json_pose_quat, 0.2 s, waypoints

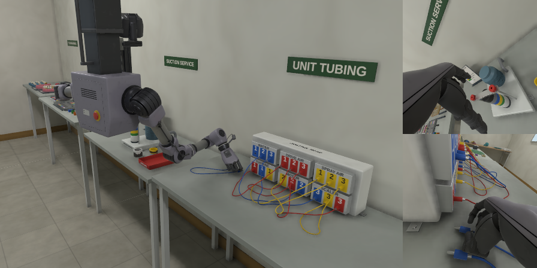R 570 -343 15, 38 -16 -91, -54 -84 -8, 9, tips 16 29 109, 22 63 110, 5 44 74, -11 40 66, -27 38 59. L 469 483 299, 9 34 -94, -98 -12 -14, 96, tips 15 12 123, 26 -105 124, 5 -106 125, -16 -106 122, -40 -102 103. Base. Camera -759 -1211 730, 72 62 -31, 65 -76 1
{"right": {"position": [0.570, -0.343, 0.015], "rotation": [0.021, 0.935, -0.286, 0.207], "gripper": 0.009, "thumb": [0.016, 0.029, 0.109], "index": [0.022, 0.063, 0.110], "middle": [0.005, 0.044, 0.074], "ring": [-0.011, 0.040, 0.066], "little": [-0.027, 0.038, 0.059]}, "left": {"position": [0.469, 0.483, 0.299], "rotation": [0.160, -0.745, 0.643, 0.077], "gripper": 0.096, "thumb": [0.015, 0.012, 0.123], "index": [0.026, -0.105, 0.124], "middle": [0.005, -0.106, 0.125], "ring": [-0.016, -0.106, 0.122], "little": [-0.040, -0.102, 0.103]}, "base": [0.000, 0.000, 0.000]}

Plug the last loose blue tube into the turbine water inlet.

{"right": {"position": [0.572, -0.344, 0.002], "thumb": [0.016, 0.030, 0.109]}}
